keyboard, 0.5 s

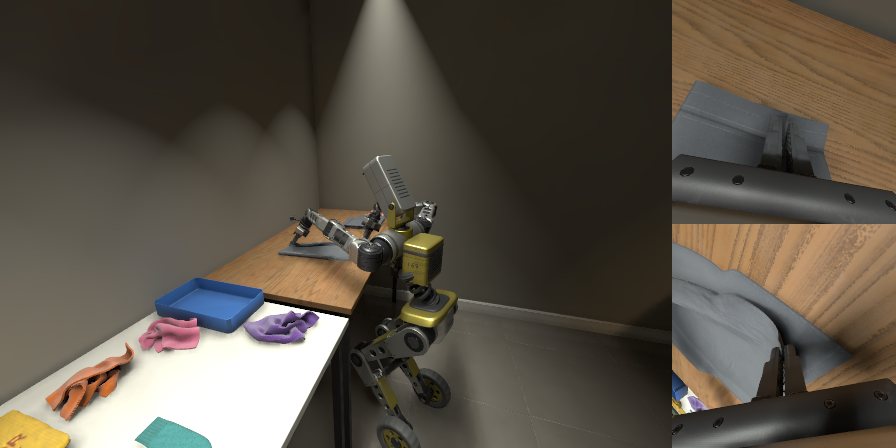R 152 576 1551, -44 86 -25, 75 50 43, 4. L -266 575 1536, -56 82 13, 22 0 97, 7. Base. Camera 1430, -1 29 96, 100 3 0

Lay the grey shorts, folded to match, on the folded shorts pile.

R> d3 r4 w1 z35 L> d2 r1 w2 z37
